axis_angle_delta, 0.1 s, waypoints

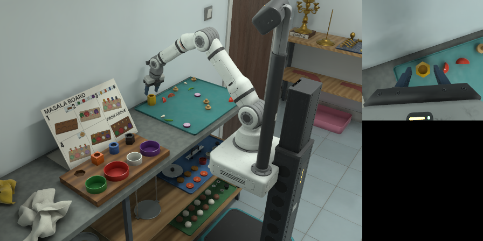R 740 -60 88, 34 -9 -94, -24 -97 0, 58. Base. Camera -558 1334 1043, 52 -68 -52, -79 -61 1

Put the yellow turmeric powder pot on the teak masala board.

position: 0.0 0.0 -3.4; rotation: 0.09 0.98 -0.20 0.1
base: 0.0 0.0 0.0
